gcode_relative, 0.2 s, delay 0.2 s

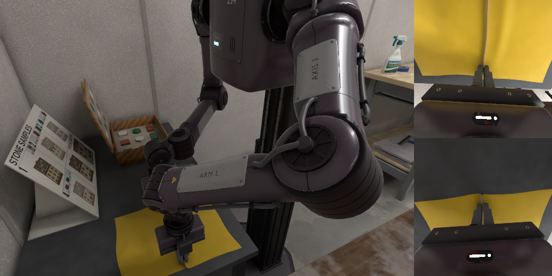R 348 7 813, 0 0 -100, -100 3 0, 4. L 353 202 814, 0 0 -100, -100 2 0, 3. Base. Camera 442 567 1393, -35 -79 -50, -91 41 -1

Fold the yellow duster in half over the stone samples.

T1 G91 G1 X0.3 Y0.0 Z-0.1 A0.0 B0.0 C0.0 S0.0
T2 G91 G1 X0.0 Y0.0 Z0.0 A0.0 B0.0 C0.0 S0.0
